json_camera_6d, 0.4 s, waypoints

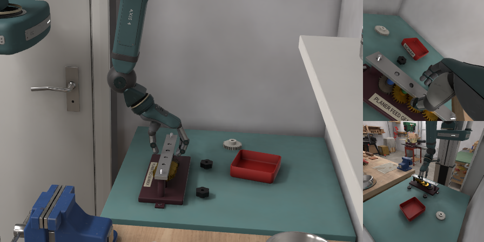R -38 78 1642, 0 92 40, 100 3 -9, 46, tips 15 16 124, 22 77 125, 4 77 125. Camera 775, 3 -93 -37
{"arm": {"position": [-0.038, 0.078, 1.642], "rotation": [0.095, -0.401, 0.911, 0.995, 0.034, -0.089], "gripper": 0.046, "thumb": [0.015, 0.016, 0.124], "index": [0.022, 0.077, 0.125], "middle": [0.004, 0.077, 0.125]}}

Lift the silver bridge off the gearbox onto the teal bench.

{"arm": {"position": [-0.039, 0.090, 1.647], "rotation": [0.094, -0.402, 0.911, 0.996, 0.034, -0.087], "gripper": 0.029, "thumb": [0.015, 0.025, 0.124], "index": [0.021, 0.068, 0.125], "middle": [0.004, 0.068, 0.125]}}
